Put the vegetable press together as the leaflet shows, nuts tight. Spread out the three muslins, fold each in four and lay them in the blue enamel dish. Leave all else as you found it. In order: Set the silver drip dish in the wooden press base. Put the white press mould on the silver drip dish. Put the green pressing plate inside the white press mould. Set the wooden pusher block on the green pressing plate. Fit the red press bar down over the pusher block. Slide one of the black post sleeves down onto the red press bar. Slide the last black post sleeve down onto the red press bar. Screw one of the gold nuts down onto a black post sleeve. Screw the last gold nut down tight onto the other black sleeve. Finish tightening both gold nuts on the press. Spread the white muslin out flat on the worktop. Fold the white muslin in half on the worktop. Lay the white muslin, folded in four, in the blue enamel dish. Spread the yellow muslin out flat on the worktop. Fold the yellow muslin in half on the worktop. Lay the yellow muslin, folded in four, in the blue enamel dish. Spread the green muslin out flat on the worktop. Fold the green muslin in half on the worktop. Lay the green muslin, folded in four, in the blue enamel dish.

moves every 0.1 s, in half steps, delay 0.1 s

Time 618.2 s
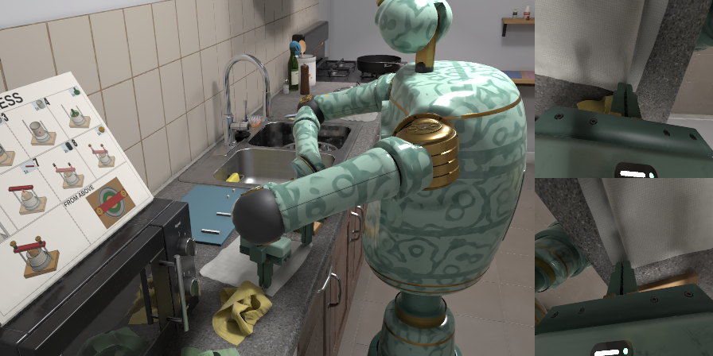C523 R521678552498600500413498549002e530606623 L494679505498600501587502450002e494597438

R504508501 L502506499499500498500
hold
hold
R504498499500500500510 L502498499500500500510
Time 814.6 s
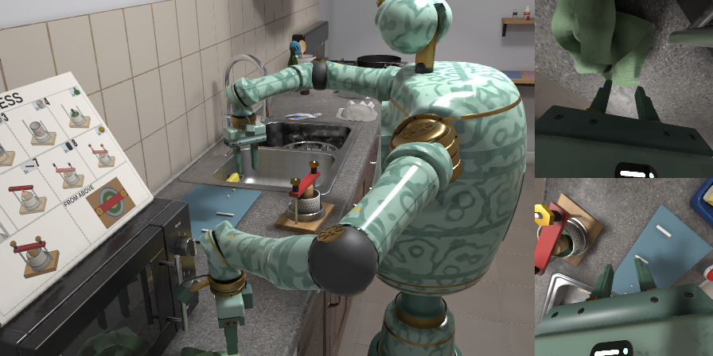C523 R480637589500600500412500453038e536580636 L477673451500600501482499598041e522594399

L502520499
L502520499500498500500
L502518499
L502514501
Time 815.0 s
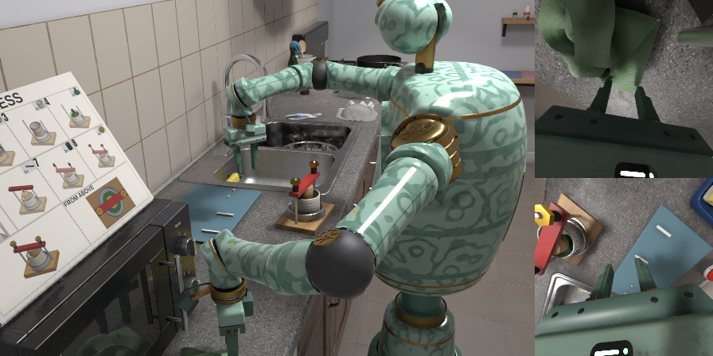C523 R480637589500600500412500453038e536580636 L477677450500600500482500598041e522596400

L501508502
L500502500
hold
hold
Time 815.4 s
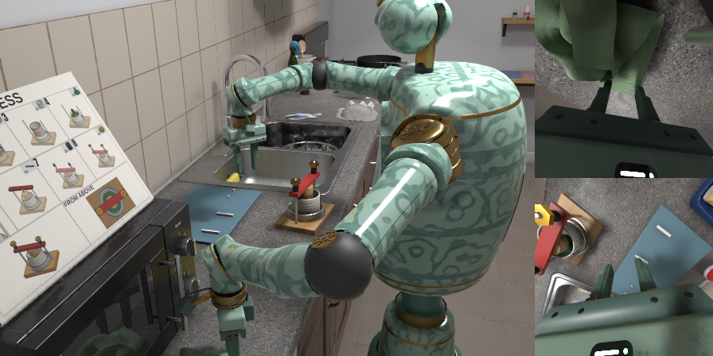C523 R480637589500600500412500453038e536580636 L477679450500600500482500598041e521597400

L500500500
L500504500
L502506499
L502506499
L500506500
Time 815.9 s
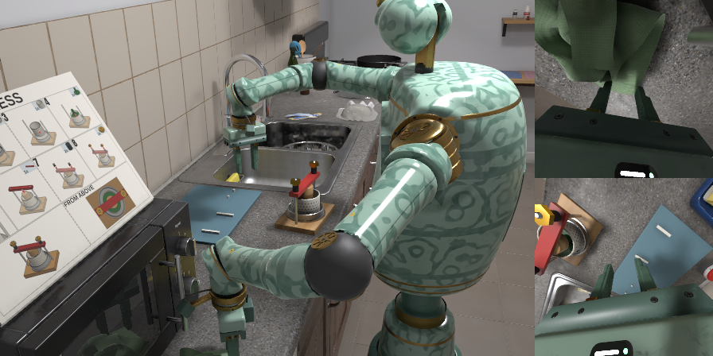C523 R480637589500600500412500453038e536580636 L477680450500600500482500598041e521597400

L500506500
L502508499
hold
hold
L502506499
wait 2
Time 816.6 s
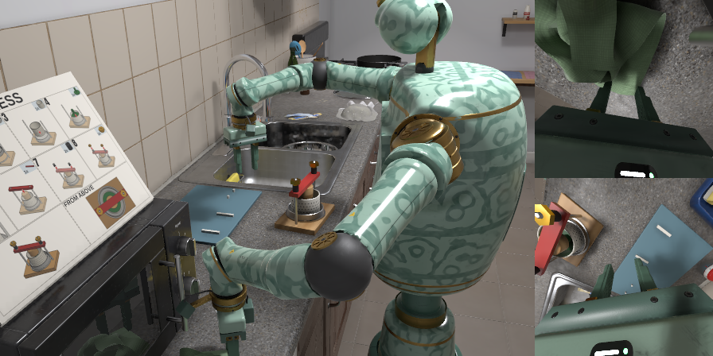C523 R480637589500600500412500453038e536580636 L477681450500600500482500598041e521597401

L502506499502500499496
hold
hold
hold
L501506502500500500495
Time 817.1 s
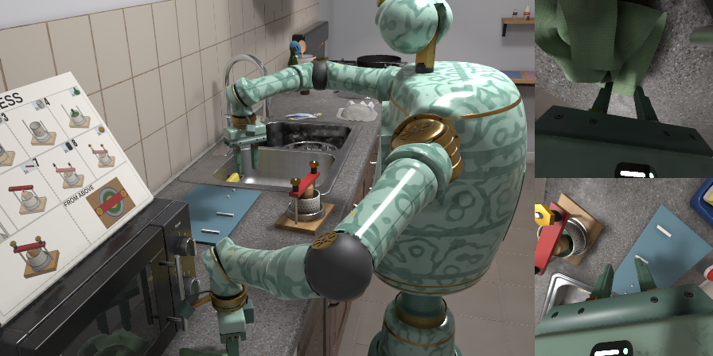C523 R480637589500600500412500453038e536580636 L477681450500600501482500598038e521597401

hold
hold
L502506499
L502506499502500499496
hold
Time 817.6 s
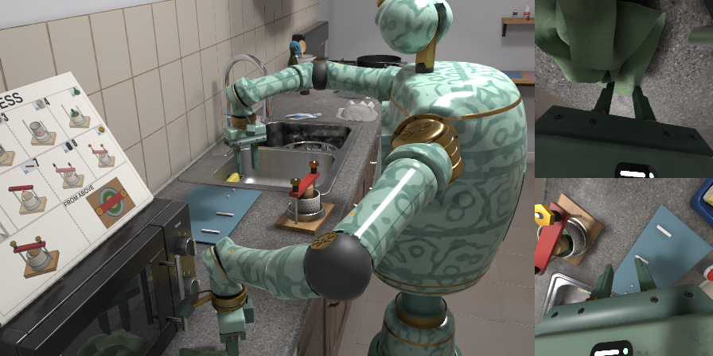C523 R480637589500600500412500453038e536580636 L477681450500600500482500598029e521597401

hold
hold
L502506499500500500495
hold
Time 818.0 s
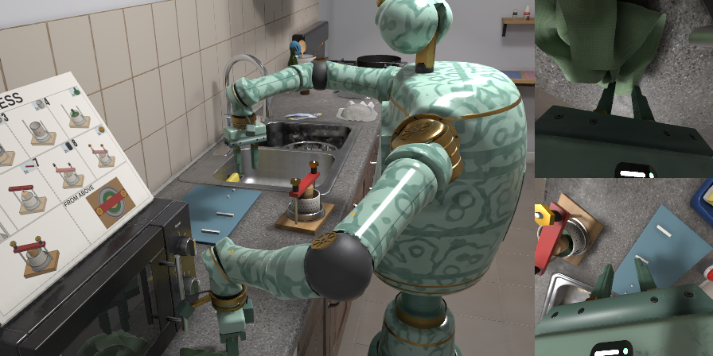C523 R480637589500600500412500453038e536580636 L477681450500600500482500598025e521597401

hold
hold
L502508501502500499495
hold
L502506499
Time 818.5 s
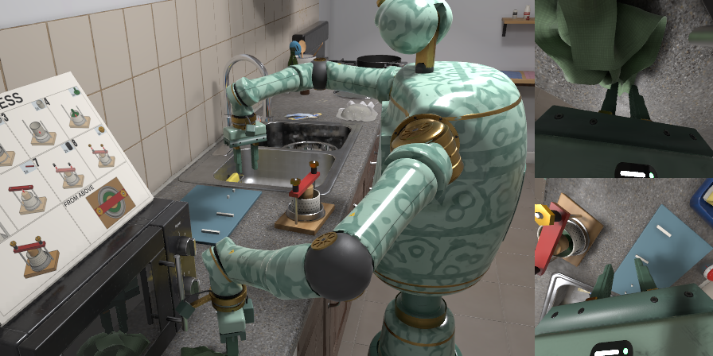C523 R480637589500600500412500453038e536580636 L477681450500600501482499598020e521597401

hold
L502506499500500500496
hold
hold
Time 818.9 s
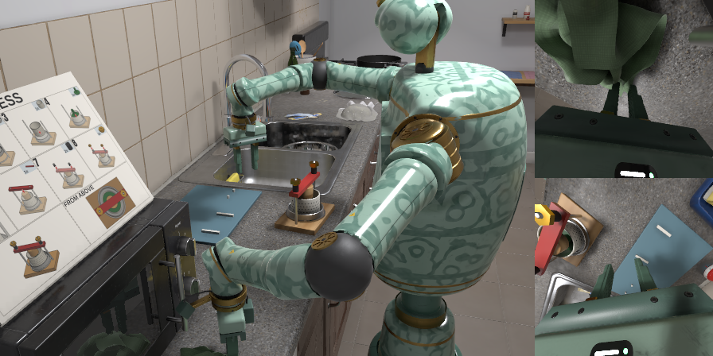C523 R480637589500600500412500453038e536580636 L477681450500600500482500598016e521597401

hold
L502506501502500499494
hold
hold
L502508499
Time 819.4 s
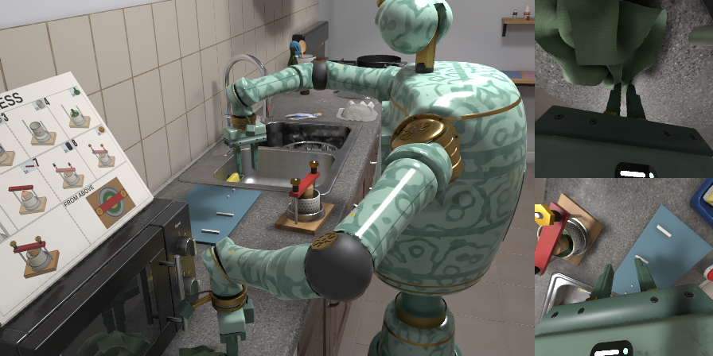C523 R480637589500600500412500453038e536580636 L477681450500600501482499598011e521597401

L502506499500498500497
L502506499500498500506
L502506501500500500503
hold
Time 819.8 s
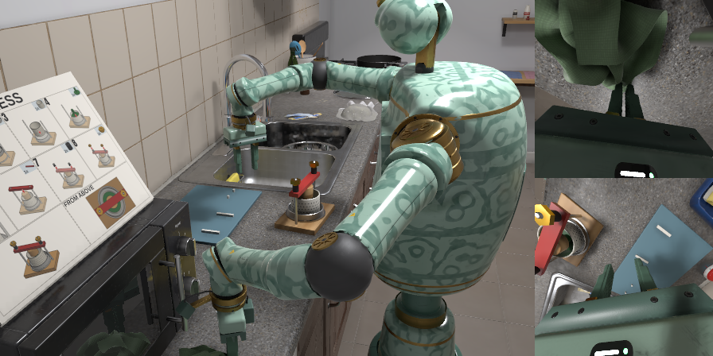C523 R480637589500600500412500453038e536580636 L477681450500600501481499598009e521597401

L502506499500500500497
hold
L502508499
L502508499502500499504
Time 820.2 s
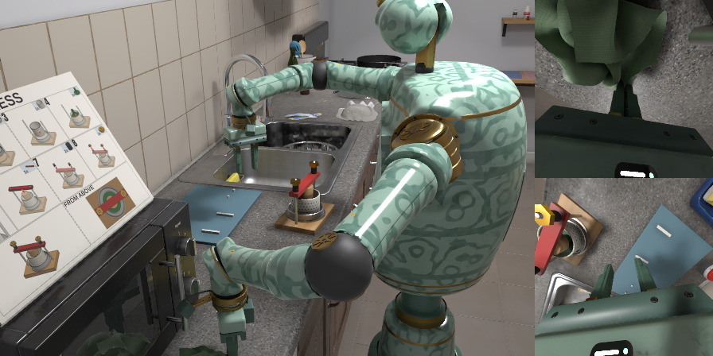C523 R480637589500600500412500453038e536580636 L477681451500600500482499598003e521597401

L502506499502500499495
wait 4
L502508499
hold
L502506499
hold
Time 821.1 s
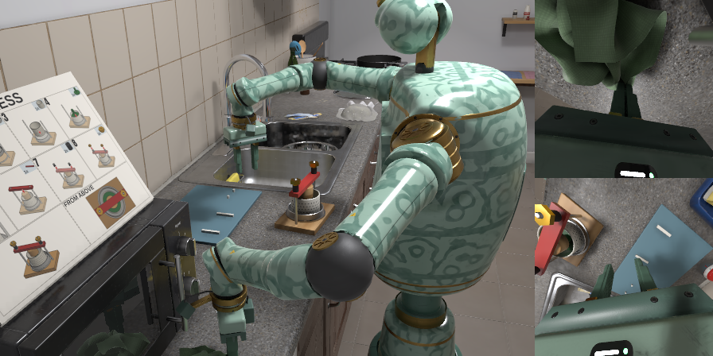C523 R480637589500600500412500453038e536580636 L477681451500600501482499598002e521597400

hold
L506494500
L511478503498502499500
L515458509
L520444513498504499500
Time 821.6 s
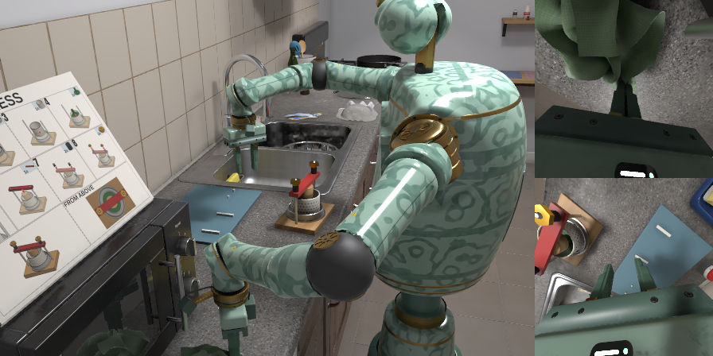C523 R480637589500600500412500453038e536580636 L479678451500600500483500598002e522596400

L522438515
L521438517500506500500
L519440518500506500500
L520440520499506498500
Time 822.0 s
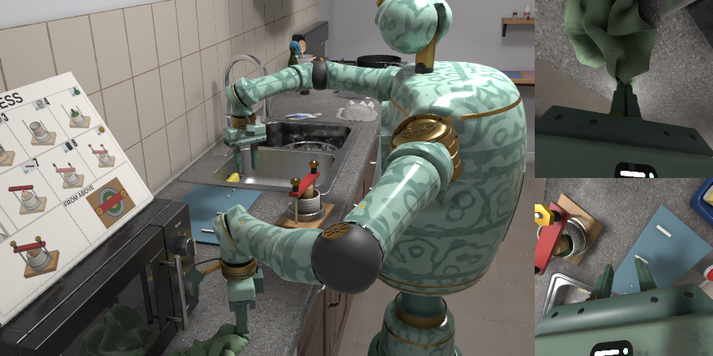C523 R480637589500600500412500453038e536580636 L483665455500600500486500599002e524592398

L521440524499508498500
L521440525500508500500
L519442526500508500500
L517442526499508498500
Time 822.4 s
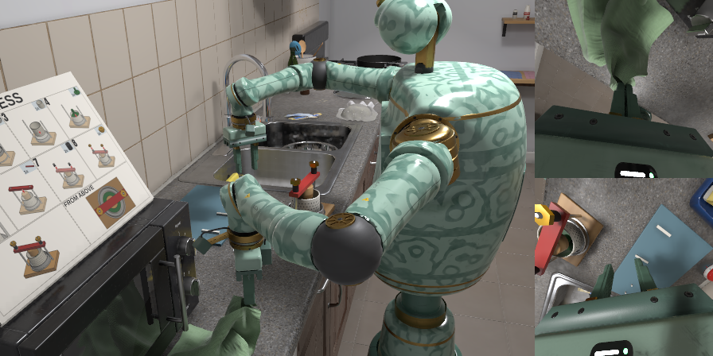C523 R480637589500600500412500453038e536580636 L487652459500600500491500600002e523589398

L516442529499508498500
L514442531500506500500
L513444534500508500500
L509446535500510500500
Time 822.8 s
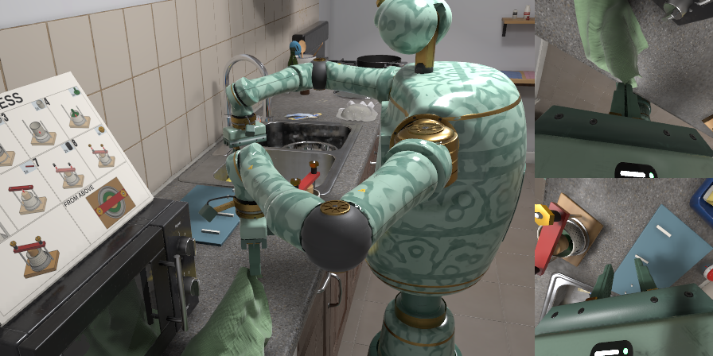C523 R480637589500600500412500453038e536580636 L490640466500600500496500600002e520585400

L508446537500510500500
L506446538499508498500
L504446540499508498500
L504448540500508500500
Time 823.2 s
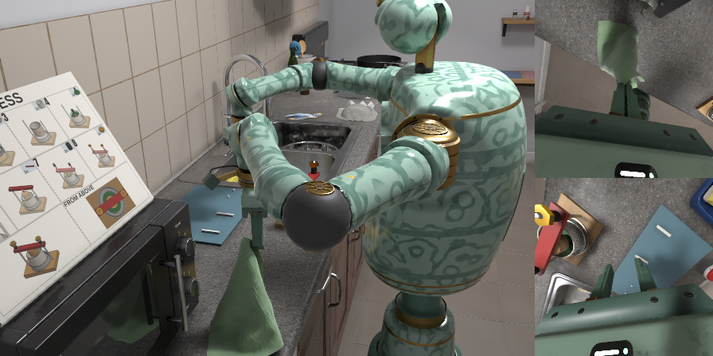C523 R480637589500600500412500453038e536580636 L491628474501600499503501600002e514580405

L503448543500508500500
L503448543500510500500
L501452545500510500500
L500452548500508500500
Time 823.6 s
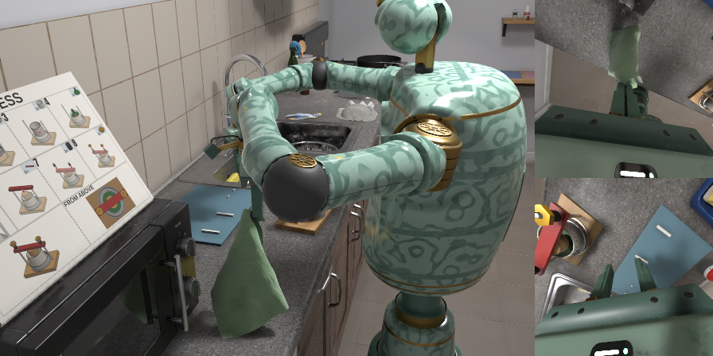C523 R480637589500600500412500453038e536580636 L492617483500600499510501600002e507572412

L500454548502508499500
L501456549502510499500
L501458549500512500500
L497458552500512500500
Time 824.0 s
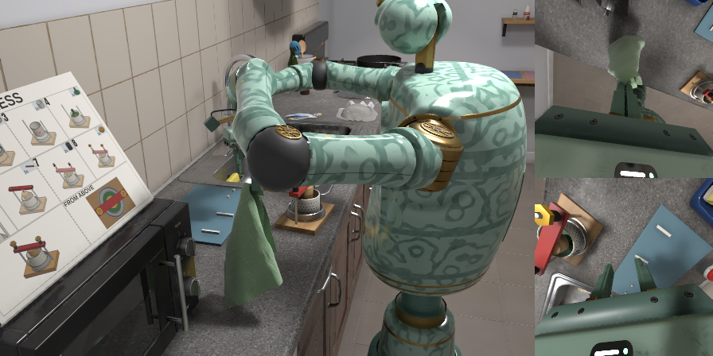C523 R480637589500600500412500453038e536580636 L492607493501600500517500599002e502565422

L493462553500512500500
L492464556501512502500
L490466556501512502500
L487468555500512500500
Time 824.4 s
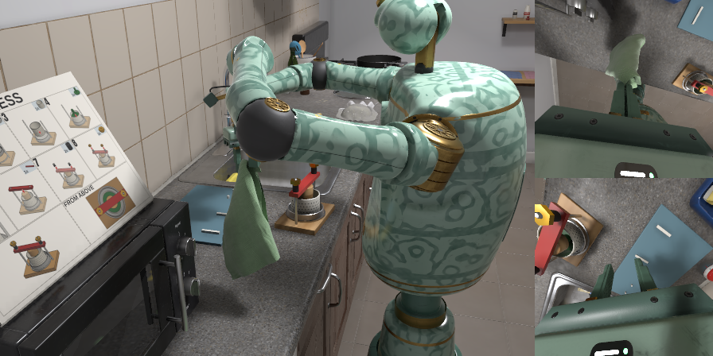C523 R480637589500600500412500453038e536580636 L490598506500600499526501596002e497557437

L486470555502510499500
L486472557502510501500
L484474558501512502500
L484476556500512500500e491494562
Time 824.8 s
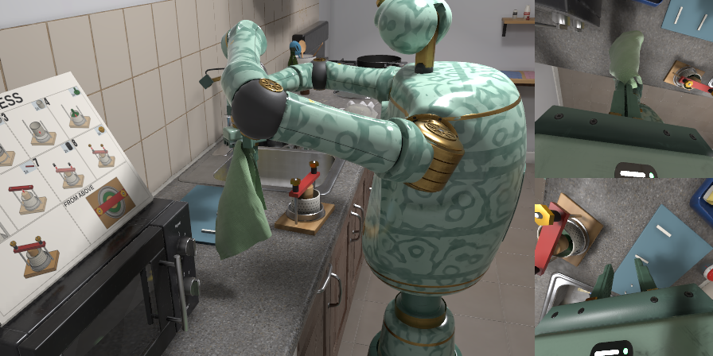C523 R480637589500600500412500453038e536580636 L487593517500600499533500594002e496553446

L487482547500508500500
L490488534501506502500
L494492516
L499496504
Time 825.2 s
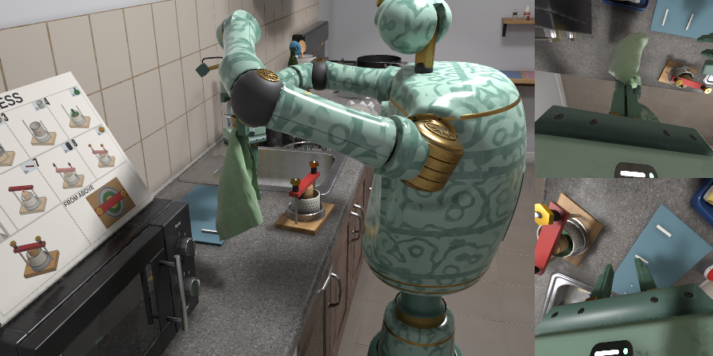C523 R480638589500600500412500453038e536580636 L484590526500600499539501592002e495552458

hold
hold
hold
hold
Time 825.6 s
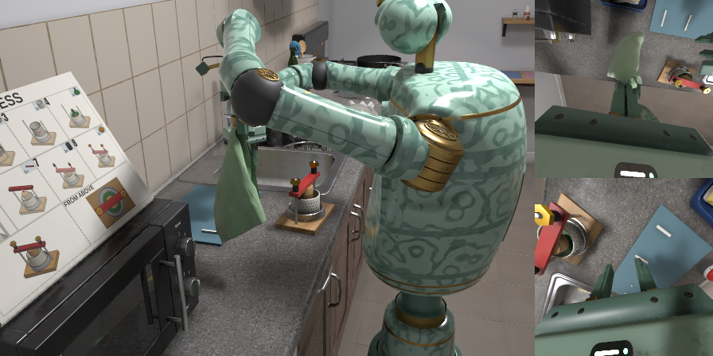C523 R480637589500600500412500453038e536580636 L484590526500600499539501592002e495552458

hold
hold
hold
hold
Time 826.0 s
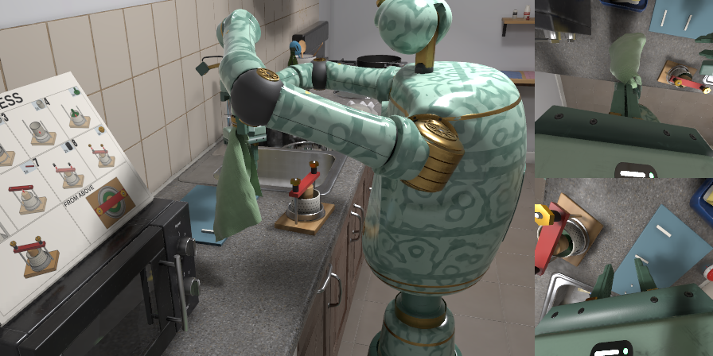C523 R480637589500600500412500453038e536580636 L484590526500600499539501592002e495552458

hold
hold
hold
hold
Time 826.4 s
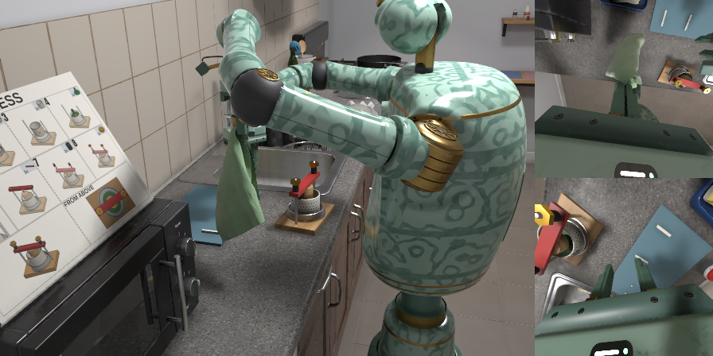C523 R480637589500600500412500453038e536580636 L484590526500600499539501592002e495552458

hold
hold
hold
hold
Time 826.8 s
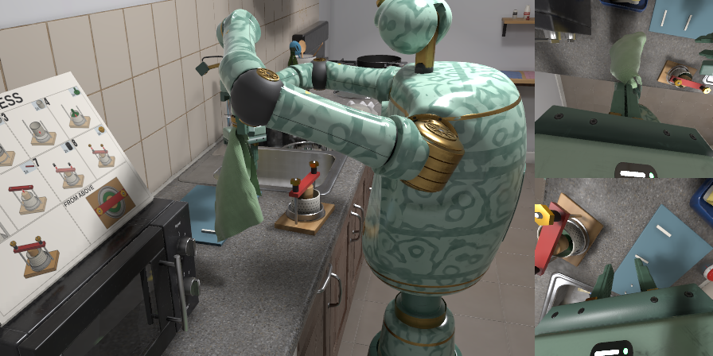C523 R480637589500600500412500453038e536580636 L484590526500600499539501592002e495552458

hold
hold
hold
hold
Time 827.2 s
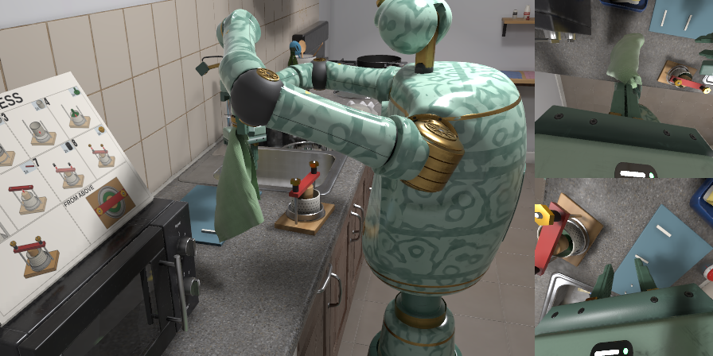C523 R480637589500600500412500453038e536580636 L484590526500600499539501592002e495552458

hold
hold
hold
hold
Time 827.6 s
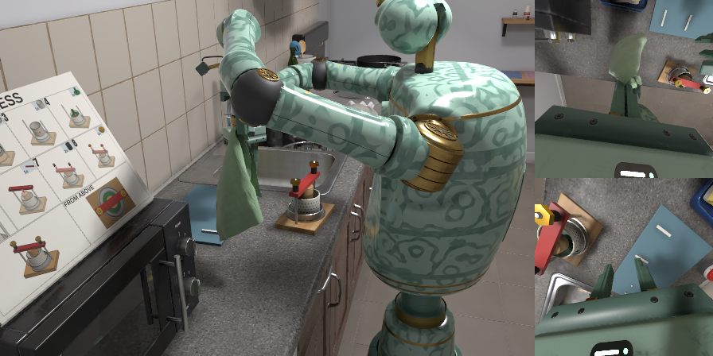C523 R480637589500600500412500453038e536580636 L484590526500600499539501592002e495552458

hold
hold
hold
hold
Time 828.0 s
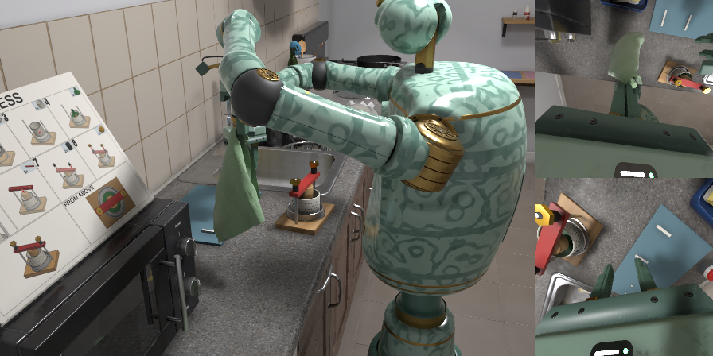C523 R480637589500600500412500453038e536580636 L484590526500600499539501592002e495552458

hold
hold
hold
hold
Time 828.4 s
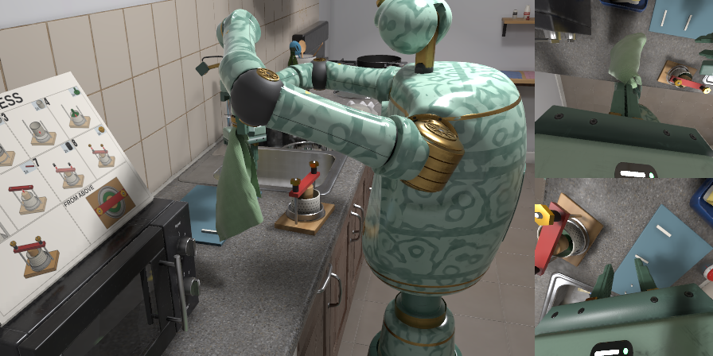C523 R480637589500600500412500453038e536580636 L484590526500600499539501592002e495552458

hold
hold
hold
R501494496496506501500 L498498499500496500500
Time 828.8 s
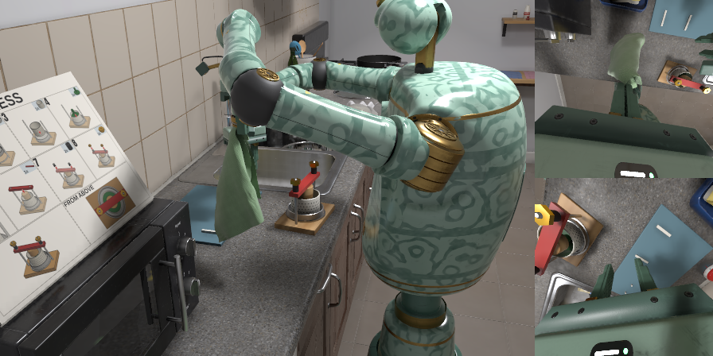C523 R480637589500600500412500453038e536580636 L484590526500600499539501592002e495552458

R500488492492514500500 L493496498500492500500
R499482490487520497500 L489496499500486500500
R498480486484526496497 L487494499500482500500
R498480484482528496500 L485494500502482499500
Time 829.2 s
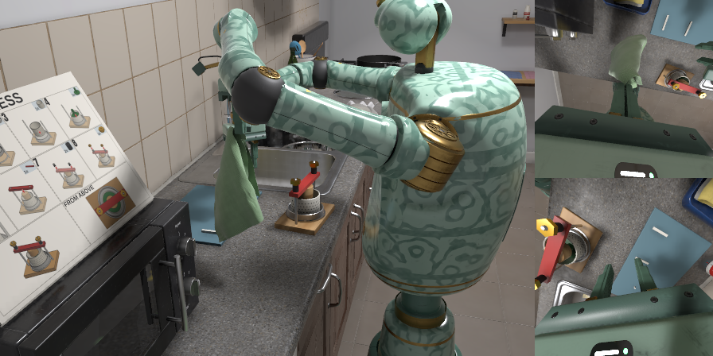C523 R480635588501600493407498464038e537580637 L482589526500600499531501595002e495551458

R497478482483528498500 L485494498502482501500
R499478480483528498500 L483494498501480502500
R499480480482528496500 L483494498500480500500
R499482480482528496500e508492506 L485496500500480500500
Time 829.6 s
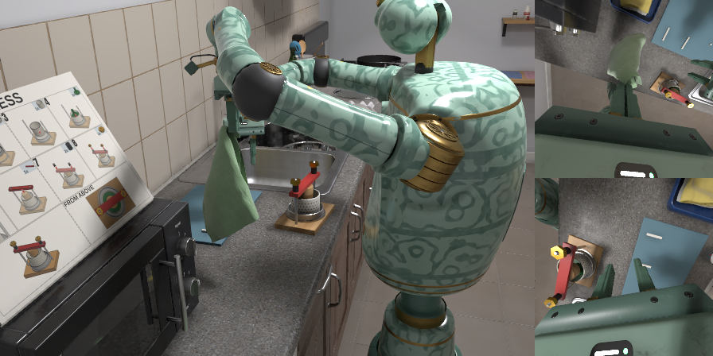C523 R479631583500598480401497485035e538578638 L478588526500600500517500598002e496549458

R497482480482528496497 L485496500501480502500
R499484480483528498500 L485496498501480502500
R499486480481528499500 L485496498500480500500
R498486478482526501500 L485496500500482500500
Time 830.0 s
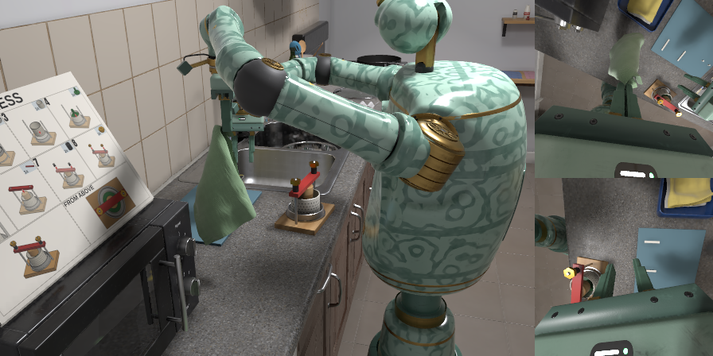C523 R479627579497595468400498506032e540577639 L475587526500600500503500600002e496548459

R498488478482526503500 L486496502500482500500
R500488475481526507500 L485496500501480502500e500500506
R502488475482526509500 L485496500501480502500
R504488474482526509497 L485498500500480500500
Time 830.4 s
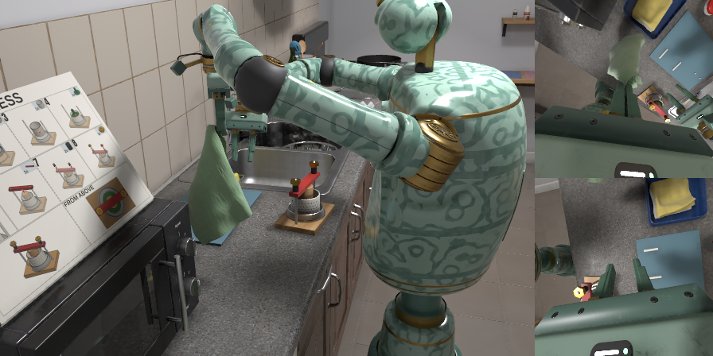C523 R478625574486589457403498526032e543579642 L471587526500600500488500599002e497547460

R506488474482528509500 L484496500500480500500
R507490471482528511500 L484496500500480500500
R507490471482526511500 L485498500501480502500
R507490471482526509500 L488498501501480502500
